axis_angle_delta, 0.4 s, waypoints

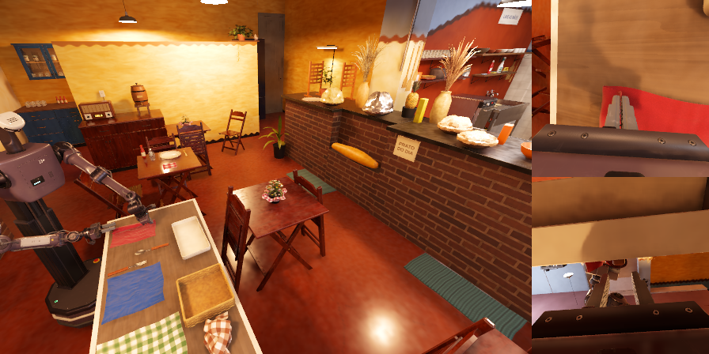R 433 34 54, 81 59 0, -59 81 0, 35. L 631 140 26, -1 44 -90, 55 -75 -37, 2. Base. Camera 1619 -957 1065, -14 86 -49, 99 15 -1

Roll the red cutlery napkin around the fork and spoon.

right position: 0.2 0.0 -2.0; rotation: 0.88 0.46 0.04 0.1
left gripper: 0.3
base: 0.0 0.0 0.0
